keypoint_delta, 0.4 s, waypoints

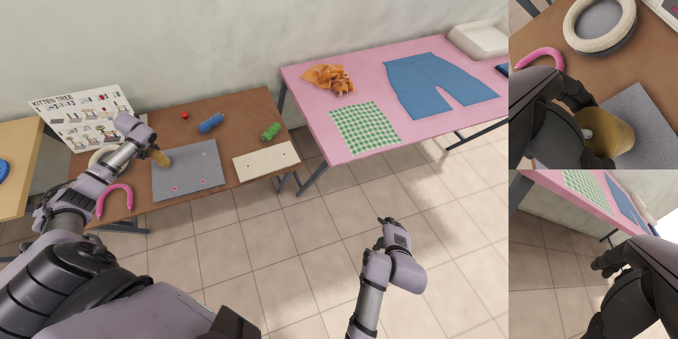R 490 711 31, 24 97 5, 43 -15 89, 96, tips 15 -12 123, 26 105 124, 5 106 125, -16 106 122, -40 102 103. L -502 728 414, 30 94 17, 90 -33 29, 54, tips 14 -13 124, 24 -82 126, 5 -82 125, -11 -40 61, -27 -38 55. Base. Head 28 67. Camera 1571, 0 92 40, 100 0 0

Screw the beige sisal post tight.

R499500500t500500500i500500500m500500500r500500500l500500500 L495501537488502378527494480t504461489i498523496m500522494r500499496l500499497 B500500500
